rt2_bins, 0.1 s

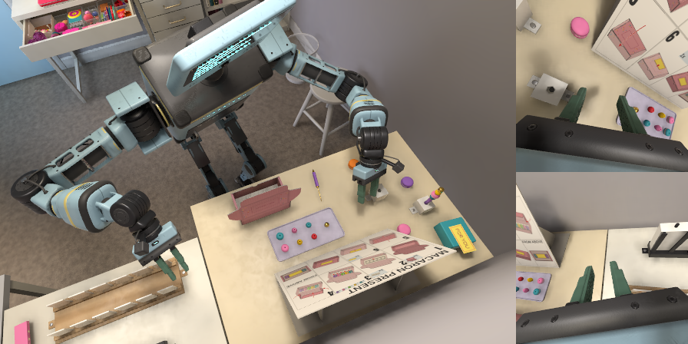R 531 -380 961, 73 1 -68, 0 -100 -2, 28. L 653 231 833, 46 -28 -84, -4 -95 30, 53. Base. Camera 800 -256 1752, -42 24 -87, 58 81 -6

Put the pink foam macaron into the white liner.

0 128 128 128 128 128 128 190 141 135 126 134 118 120 133 128 128 128
